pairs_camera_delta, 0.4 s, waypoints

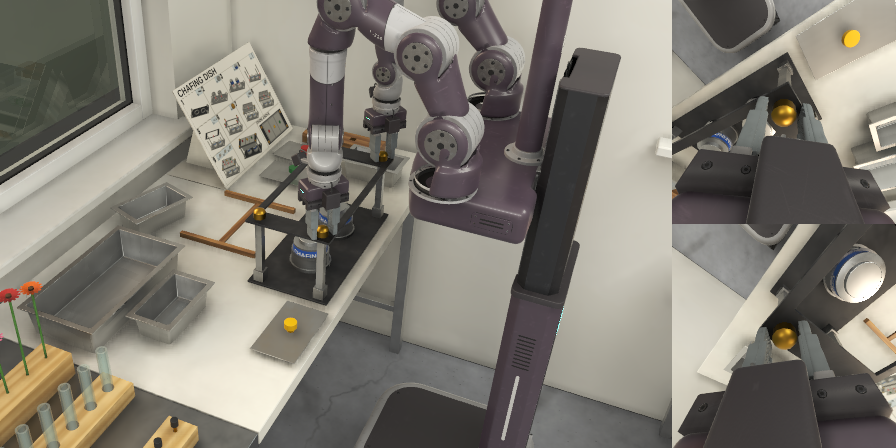R 117 -176 1878, -3 83 55, -89 23 -40, 34. L -29 12 1590, -4 83 56, -89 22 -39, 37. Base. Camera 1861, 4 -83 -55

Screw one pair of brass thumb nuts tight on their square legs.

R: position x=+0 y=+0 z=+0 rotation rx=-0.5 ry=+25.9 rz=+17.1 grip=-14 | L: position x=+0 y=+0 z=+0 rotation rx=-1.1 ry=+25.6 rz=+17.4 grip=-17 | base forward=+0 left=+0 turn_left=+0.0
